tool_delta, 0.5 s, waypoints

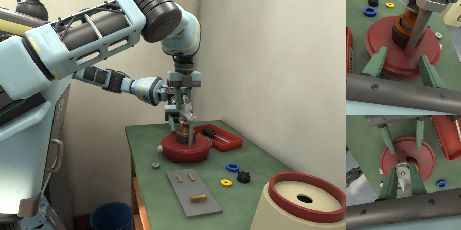R 43 231 848, 0 100 0, 97 0 23, 22. L 47 333 871, 16 45 -88, -98 0 -18, 59. Base. Camera 399, 1 30 95, 100 -3 0

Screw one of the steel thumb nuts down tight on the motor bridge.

R501501500500500500515 L492501503500498501500 B500500500
